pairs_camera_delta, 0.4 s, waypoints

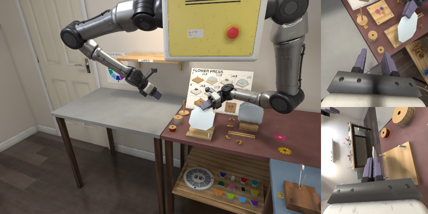R 244 3 1113, -86 52 -2, 27 48 84, 2. L -21 -69 1094, 65 47 59, 47 36 -81, 40. Base. Camera 633, -5 -90 -43

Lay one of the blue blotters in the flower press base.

R: position x=-4 y=+10 z=+4 rotation rx=-2.3 ry=-1.3 rz=-0.3 grip=-2 | L: position x=+1 y=+1 z=+0 rotation rx=+0.0 ry=+0.1 rz=+0.0 | base forward=+0 left=+0 turn_left=+0.0
